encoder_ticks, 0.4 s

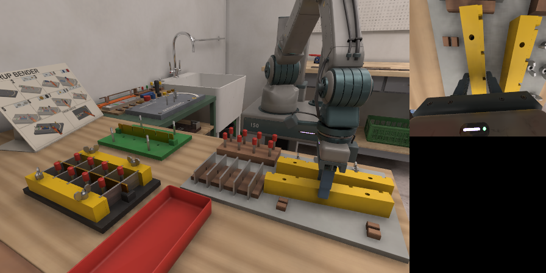R joints -28 37 -7 102 6 41 102, 536 196 49, 0 -1 -100, -100 -10 0, 40. Torso joints 505. Base. Camera 1043 167 371, -81 -43 -40, -46 89 -3
1732,2473,1969,3214,2116,2511,3208,40,505,0,0,2048

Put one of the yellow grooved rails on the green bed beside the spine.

1732,2474,1969,3214,2116,2511,3208,0,505,0,0,2048
